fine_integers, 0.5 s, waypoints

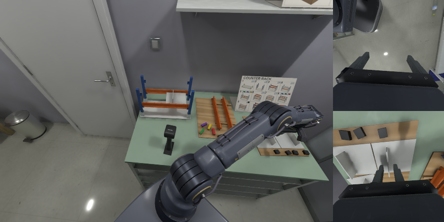R -134 -800 72, 11 -11 -99, 72 69 0, 28. L 89 440 253, 1 0 -100, -34 94 0, 110. Base. Head -45 48. Camera 25 -57 742, 47 -47 -75, -71 -71 0
-13419,-80002,7246,11728,27592,-877,2761,8891,44020,25288,-5387,30901,-31,11000,0,0,0,-7866,8423

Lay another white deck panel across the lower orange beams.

-13033,-80351,3794,11733,27590,-845,0,8876,44000,25298,-5388,30909,-42,11000,1,2,0,-7844,8423
